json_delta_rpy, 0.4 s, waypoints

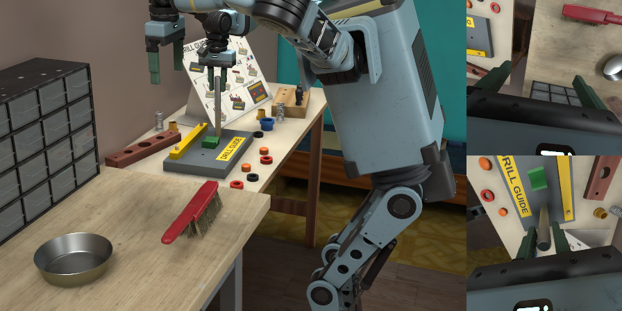R 492 -77 210, 0 0 -100, 100 5 0, 28. L 408 438 404, 0 0 -100, 0 100 0, 110. Base. Camera -208 1658 786, 32 -86 -40, -94 -35 0

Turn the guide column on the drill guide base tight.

{"right": {"position": {"x": 0.7, "y": -0.5, "z": -0.5}, "rotation": {"roll": 0.0, "pitch": 0.0, "yaw": 47.5}}, "left": {"position": {"x": -0.1, "y": 0.0, "z": 0.0}, "rotation": {"roll": 0.1, "pitch": 0.0, "yaw": 0.0}}, "base": {"forward": 0.0, "left": 0.1, "turn_left": 0.0}}
